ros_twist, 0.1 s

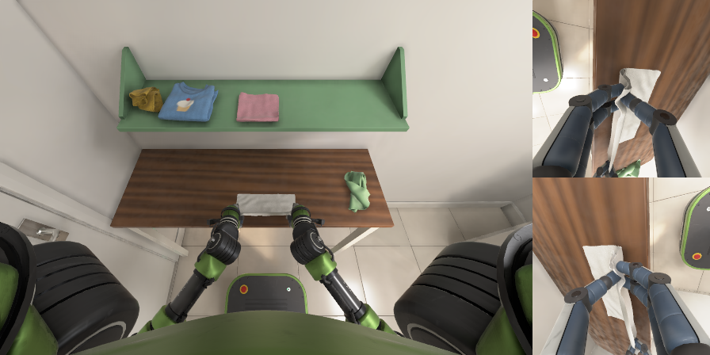R 385 -107 864, 43 7 -90, -90 7 -42, 0, tips 0 -7 145, 12 2 147, -12 2 147. L 384 112 863, 43 -6 -90, 90 7 42, 0, tips 0 7 146, 12 -4 146, -12 -3 146. Base. Camera 98 0 1617, 52 0 -85, 0 -100 0

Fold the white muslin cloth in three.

right_twist: {linear: {x: 0.038, y: 0.000, z: 0.026}, angular: {x: -0.02, y: 0.48, z: 0.01}}
right_gripper: {position: 0.000}
right_thumb: {thumb_x: 0.000, thumb_y: 0.000, thumb_z: 0.000}
right_index: {index_x: 0.000, index_y: 0.000, index_z: 0.000}
right_middle: {middle_x: 0.000, middle_y: 0.000, middle_z: 0.000}
left_twist: {linear: {x: 0.037, y: -0.001, z: 0.024}, angular: {x: 0.00, y: 0.45, z: -0.01}}
left_gripper: {position: 0.000}
left_thumb: {thumb_x: 0.000, thumb_y: 0.000, thumb_z: 0.000}
left_index: {index_x: 0.000, index_y: 0.000, index_z: 0.000}
left_middle: {middle_x: 0.000, middle_y: 0.000, middle_z: 0.000}
cmd_vel: {linear: {x: 0.000, y: 0.000}, angular: {z: 0.00}}
